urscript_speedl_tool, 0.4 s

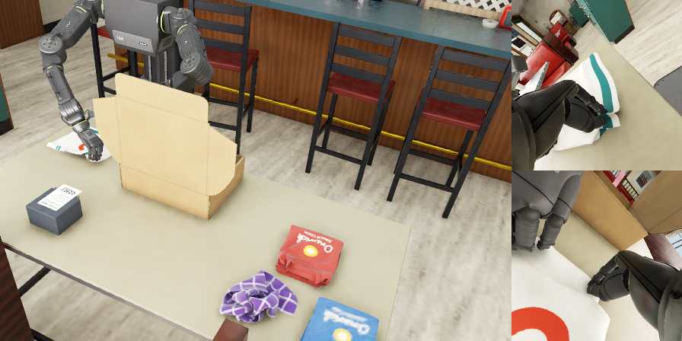R -525 1017 1456, 4 100 -3, 83 -5 -56, 0, tips 13 32 105, 17 39 104, 2 44 107, -10 38 102, -23 40 92. L -468 1017 1578, 0 100 0, 96 0 -27, 0, tips 12 -28 105, 21 -38 104, 3 -40 106, -10 -39 102, -23 -40 92. Base. Camera 1031, 5 58 82, 100 -9 0

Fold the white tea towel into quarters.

speedl(in_tool([-0.001, 0.004, -0.031, 0.00, 0.00, 0.00]), a=5) # right
rq_move(255) # right
set_thumb([0.000, 0.000, 0.000]) # right
set_index([0.000, 0.000, 0.000]) # right
set_middle([0.000, 0.000, 0.000]) # right
set_ring([0.000, 0.000, 0.000]) # right
set_little([0.000, 0.000, 0.000]) # right
speedl(in_tool([-0.001, -0.004, -0.032, -0.05, -0.02, 0.00]), a=5) # left
rq_move(255) # left
set_thumb([0.000, 0.000, 0.000]) # left
set_index([0.000, 0.000, 0.000]) # left
set_middle([0.000, 0.000, 0.000]) # left
set_ring([0.000, 0.000, 0.000]) # left
set_little([0.000, 0.000, 0.000]) # left
set_base([0.000, 0.000, 0.000])
